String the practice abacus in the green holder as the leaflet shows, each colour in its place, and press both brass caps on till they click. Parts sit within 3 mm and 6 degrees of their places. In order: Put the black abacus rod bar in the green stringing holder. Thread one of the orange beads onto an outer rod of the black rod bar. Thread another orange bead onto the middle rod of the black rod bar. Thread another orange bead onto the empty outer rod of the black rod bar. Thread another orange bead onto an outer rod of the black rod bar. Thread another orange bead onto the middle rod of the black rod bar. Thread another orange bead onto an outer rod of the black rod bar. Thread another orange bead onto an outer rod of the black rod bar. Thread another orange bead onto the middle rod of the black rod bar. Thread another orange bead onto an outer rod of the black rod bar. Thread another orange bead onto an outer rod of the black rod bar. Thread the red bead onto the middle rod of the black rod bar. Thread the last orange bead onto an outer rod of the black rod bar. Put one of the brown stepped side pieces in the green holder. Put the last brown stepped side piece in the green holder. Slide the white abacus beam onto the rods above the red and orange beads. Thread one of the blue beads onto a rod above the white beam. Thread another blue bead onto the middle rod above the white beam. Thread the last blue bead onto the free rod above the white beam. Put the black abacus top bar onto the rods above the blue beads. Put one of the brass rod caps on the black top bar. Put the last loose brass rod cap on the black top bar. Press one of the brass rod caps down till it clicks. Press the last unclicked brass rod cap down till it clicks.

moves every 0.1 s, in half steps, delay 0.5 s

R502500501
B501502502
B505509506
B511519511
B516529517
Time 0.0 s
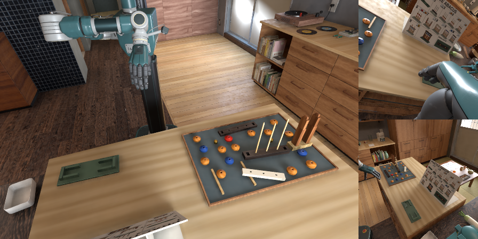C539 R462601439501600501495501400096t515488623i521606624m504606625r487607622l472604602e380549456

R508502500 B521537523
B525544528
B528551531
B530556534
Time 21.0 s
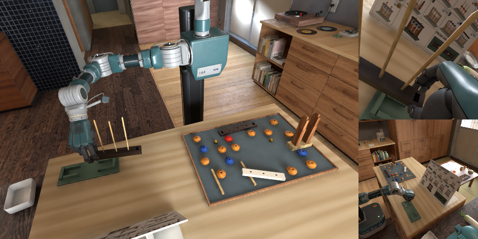C539 R413639372504600501520500402024t515528623i523567625m505567624r490543556l478542551e403597476

R454512500
R480508501
hold
hold
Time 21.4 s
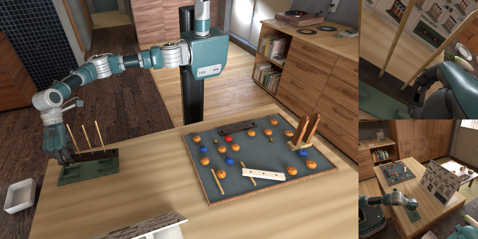C539 R390641370505600501521500402024t515528623i523567625m505567624r490543556l478542551e404597473

hold
hold
hold
R505508496499496496500
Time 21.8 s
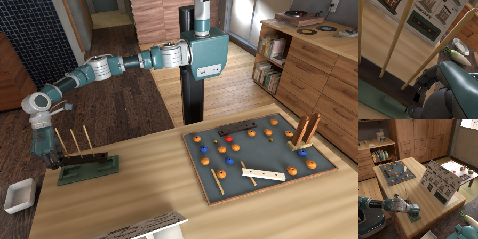C539 R382644370505600501521500402024t515528623i522567625m505566624r490543556l478542551e404596468

R508518490500492494500
R509522487500492494500
R508522490501494496500
R505522496
R504520501
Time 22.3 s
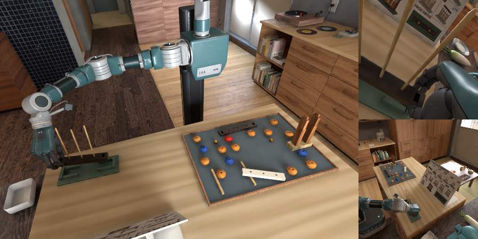C539 R382644370505600501522500402024t515528623i522567625m505566624r490543556l478542551e404596468

R508514506
R512508507
R512504505
R507504504t503535485i499480493
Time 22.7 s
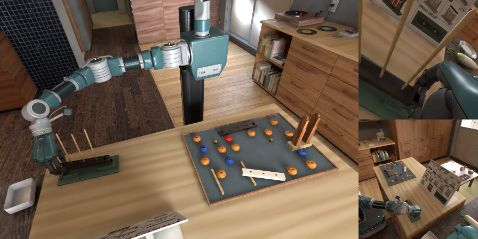C539 R383649367509600502527500404024t515528623i522567625m505566624r490543556l478542551e406596463

R505502503
hold
hold
hold
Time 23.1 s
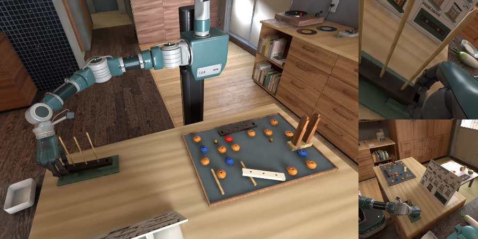C539 R384652368509600502527500404024t515528623i522567625m505566624r490543556l478542551e405596463

Rt501519494i499490497m501491497
Rt501500500i500499500m500499500
Rt500499500i500501500m500501500
Rt500499500i500502500m499502500
R503498503t500499500i500502500m500502500
Rt500498500i500502500m500502500
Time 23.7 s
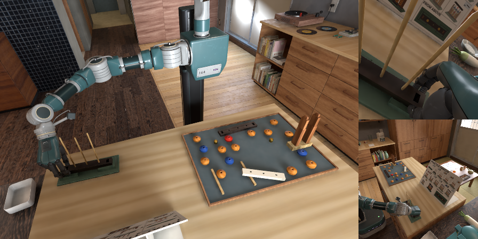C539 R385653368509600502526500403024t515528623i523567625m505566624r490543556l478542551e405596464

Rt500491500i500508500m500508500r500498504l500499503
Ri501508500m501508500r500499503
Ri501505500r500498507l501498506
Rr500500504l500499503
